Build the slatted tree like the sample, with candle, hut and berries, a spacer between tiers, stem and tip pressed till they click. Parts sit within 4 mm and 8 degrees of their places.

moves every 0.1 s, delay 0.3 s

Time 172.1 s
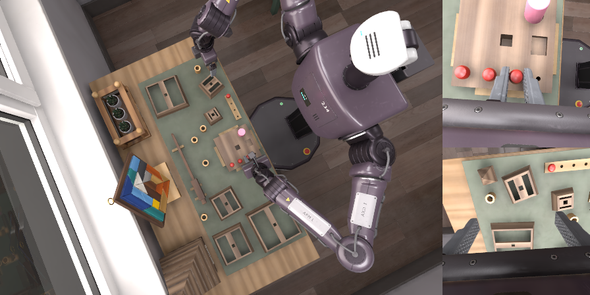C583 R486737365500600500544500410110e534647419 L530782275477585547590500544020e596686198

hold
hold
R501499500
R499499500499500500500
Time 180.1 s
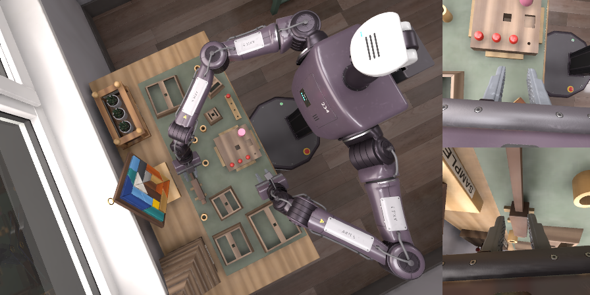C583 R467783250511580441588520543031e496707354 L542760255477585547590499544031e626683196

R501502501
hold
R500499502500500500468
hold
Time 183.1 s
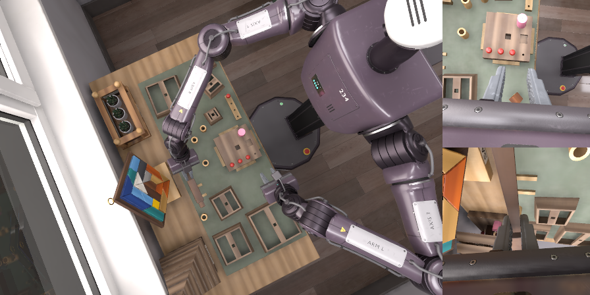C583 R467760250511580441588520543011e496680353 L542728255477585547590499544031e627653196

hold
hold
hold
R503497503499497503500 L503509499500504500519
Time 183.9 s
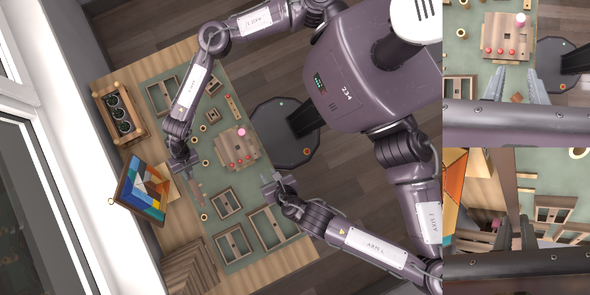C583 R468758250511580441586523546011e497677353 L542730254479585549592499540031e626650196

R511494508496487512500 L511536492501517500500e478511498
R511493508496488512500 L511536491501517500500e476513500
R511494507495488511500 L510536491501517501500e475512500
R511494508495487511500 L511536492501517501500e473511502
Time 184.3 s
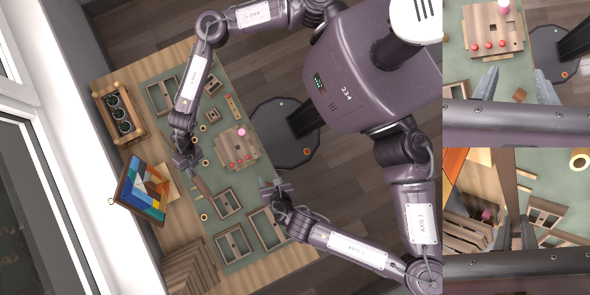C583 R471757253509578438573537557011e495676361 L545743251489584553598499521050e621654195

R511494508495487512500 L510536491500516500500e472514504
R511494508495487512500 L510536491500516500500e471517504
R511494508495487511500 L510533492501516501500
R511494508495488512500 L509527493500513501500
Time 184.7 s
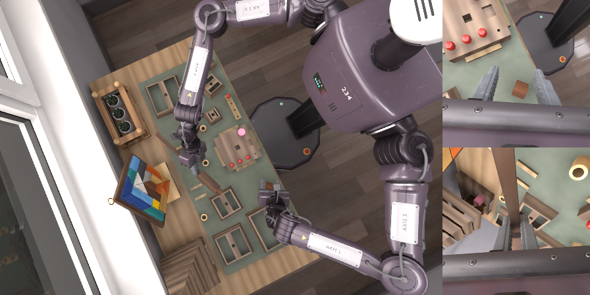C583 R476754256507575434550555567011e494673368 L551761246505582556600500492050e611659195

R511494507496488512500 L506520495500509500500
R511494508496487512500 L503510498e490508504
R511494508495487511500
R512495507495487511500
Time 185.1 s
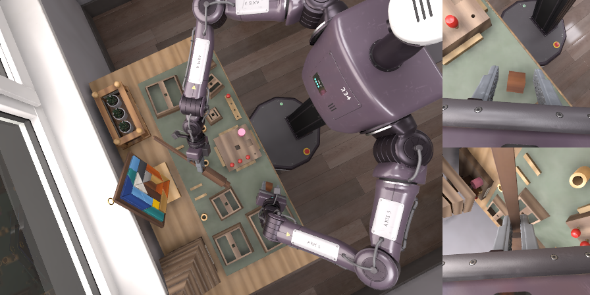C583 R481752259507571430525567570011e494672375 L554775243517582555596500471050e600665197

R512496507495488512500 L501499501
R512496508495488512500
R511497508495487512500e500495505
R512497508496487512500
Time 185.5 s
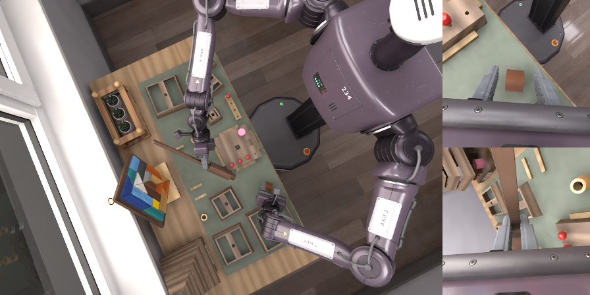C583 R486750262509567427499574568011e494669379 L555777242518582555595500469050e598667198

R512497508496488511500
R512497508495488511500
R512498508495487512500
R512498508496487512500
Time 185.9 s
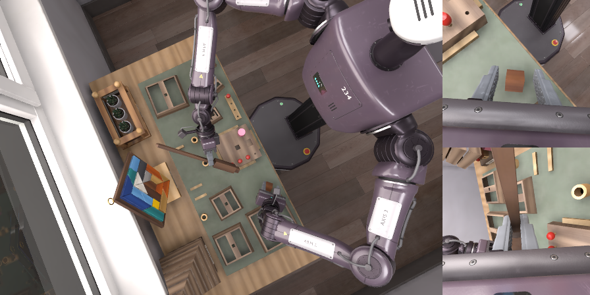C583 R490749264510564424476575561011e494667383 L555777242518582555595500469050e598667198

R513498508495487511500
R512499508495487512500
R512499508495488512500
R512499508496488511500
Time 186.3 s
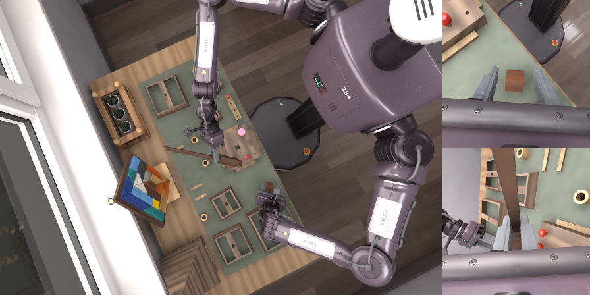C583 R495749268515561422449572547011e494666386 L555777242518582555595500469050e598667198

R513499509496487511500
R512498508495487512500
R512498508495488512500
R513499509496488512500e502503506
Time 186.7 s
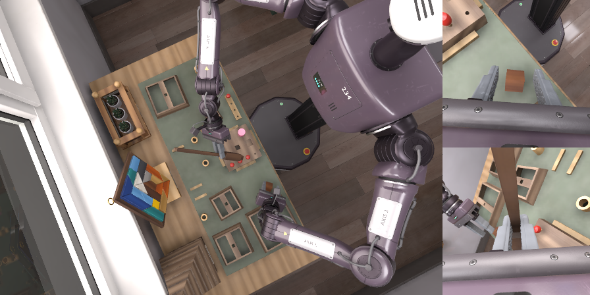C583 R501749271519559421429564530011e495665389 L555777242518582555595500469050e598667198

R513499509496487512500
R513499508495487511500e501502503
R512499508495487511500e502505505
R512500509496487512500
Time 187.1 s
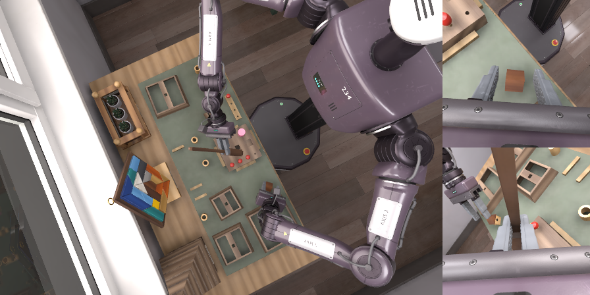C583 R506748275523557421414550511011e496664392 L555777242518582555595500469050e598667198

R512499508496488512500
R512499508495488512500e501501502
R512499508495487512500e502503505
R513499509496487512500e501500503
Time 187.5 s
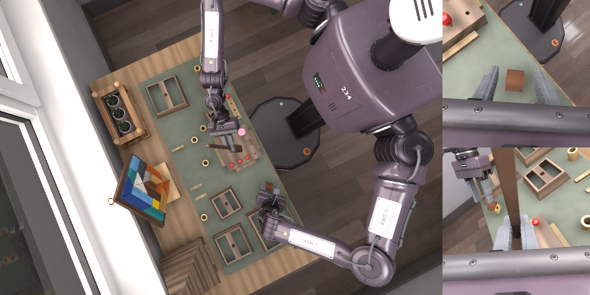C583 R511748278529556423406534490011e497665395 L555777242518582555595500469050e598667198

R512499509496487512500e501498503
R512500508496488511500e501501502
R511502507496489510500e501503502
R508509506497492507500e500508498
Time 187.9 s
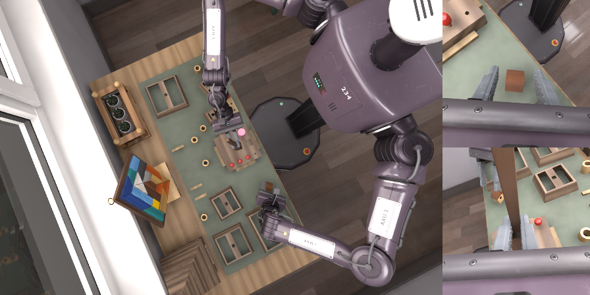C583 R516748282533557425406515470011e497665397 L555777242518582555595500469050e598668198

R504515503498496504500
R502512502
R501504501
R501500501500500500500
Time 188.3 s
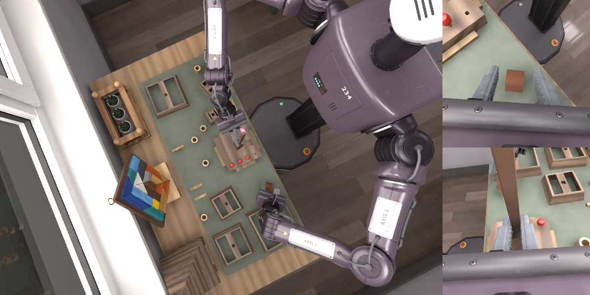C583 R520751284536557427410501456011e498666398 L555777242518582555595500469050e598668198

R501499501
L501500501500501500500
R500501500 L501507500
R500503500 L501514499500502500500
R501505500 L500519499
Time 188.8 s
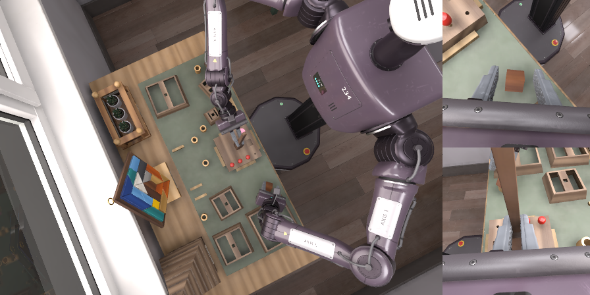C583 R520754284536557427410500456011e498668397 L555777242518582555595500469050e598667198

R501506501 L500521500
R501506501 L501519501499501501500
R501506501 L501514501
R501507502 L501508500500500500500
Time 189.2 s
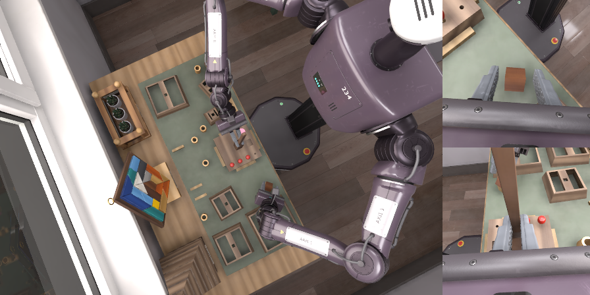C583 R520755284536557427410500456011e498669396 L555782242519582554594500467050e595670199

R501507502
L500500500
L500499501500500500460
L500499501500500500460
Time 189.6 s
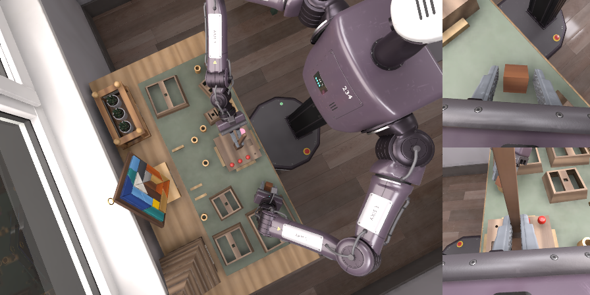C583 R520756284536557426410500456011e498669396 L555789242519582554594500466050e592674200

L500499500500500500460
hold
L501500500500500500466
L501500501
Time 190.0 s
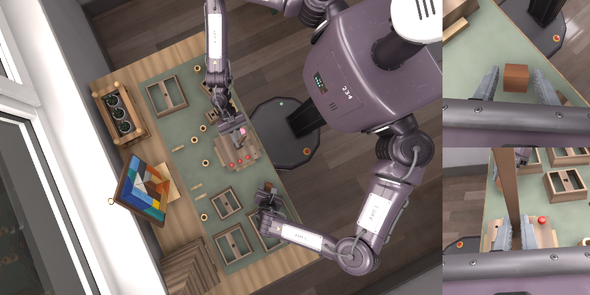C583 R520756284537556426410500455011e498670396 L555789242519582554594500466041e592674201

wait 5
R500503503
R500499502
R501495502
R501492501
R501493501
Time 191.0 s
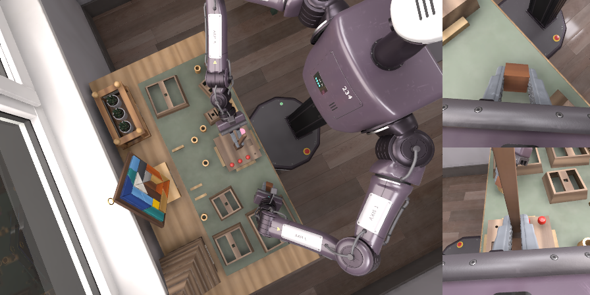C583 R520756284537556426410500455011e498670396 L555789242519582554594500466031e592674201

hold
hold
hold
R501500500
